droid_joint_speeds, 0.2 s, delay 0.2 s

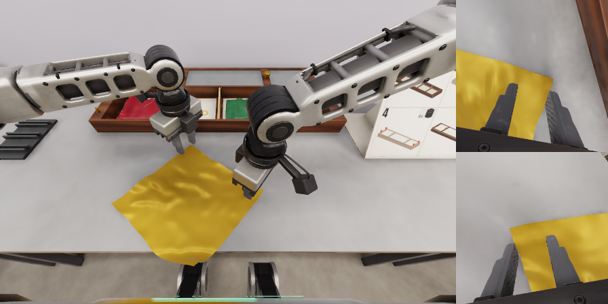R joints 108 22 -117 125 92 -64 45, 304 -58 40, 0 1 -100, -81 59 0, 34. L joints 81 34 -88 103 82 -89 -58, 430 114 40, 0 0 -100, 81 -59 0, 34. Torso joints 322. Base. Head 0 52. Camera 115 0 408, 62 0 -79, 0 -100 0

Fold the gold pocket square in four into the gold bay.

[-0.08, -0.03, -0.06, -0.03, -0.11, 0.04, 0.04, 0.69, -0.07, -0.02, -0.04, -0.03, -0.08, 0.06, 0.00, 0.69, -0.001, 0.000, 0.000, 0.00, 0.00, 0.00]
